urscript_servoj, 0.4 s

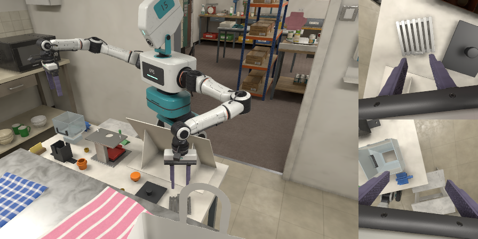R joints 117 40 -113 55 -71 98 -168, 570 -380 278, 0 0 -100, 0 -100 0, 128. L joints 90 88 -100 103 -97 78 65, 384 510 69, 6 7 -100, 75 -66 0, 50. Torso joints 318. Base. Camera 889 1083 810, -57 -66 -48, -76 66 0
servoj([2.0396, 0.6929, -1.9650, 0.9569, -1.2334, 1.7095, -2.9249]) # right
rq_move(0) # right
servoj([1.5626, 1.5399, -1.7386, 1.7996, -1.6911, 1.3627, 1.1329]) # left
rq_move(156) # left
set_torso([0.318])
set_base([0.000, 0.000, 0.0000])

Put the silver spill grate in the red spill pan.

servoj([1.4906, 1.5049, -1.7768, 1.7536, -1.7108, 1.2558, 1.1436]) # left
set_base([0.000, 0.000, 0.0001])
